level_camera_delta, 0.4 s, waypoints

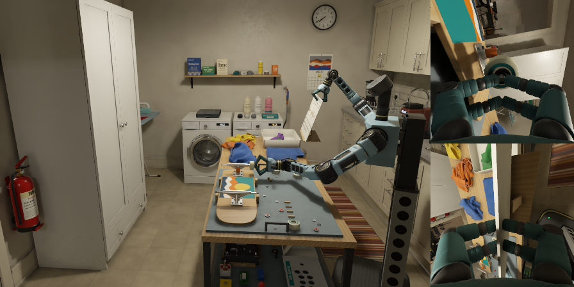R 727 327 2300, -43 90 8, 88 44 -16, 0, tips 19 -7 107, 19 6 108, -19 6 108, -19 -7 108. L 222 634 1821, -100 0 9, 2 -98 18, 4, tips 19 9 109, 19 -11 110, -19 -7 107, -19 6 107. Base. Camera 738, 0 26 96, 100 1 0

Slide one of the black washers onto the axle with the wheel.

R499499500500500500500t500510490i500487490m500486489r500517481 L499501500500500500505t500503500i500496500m500496500r500503500 B500500500
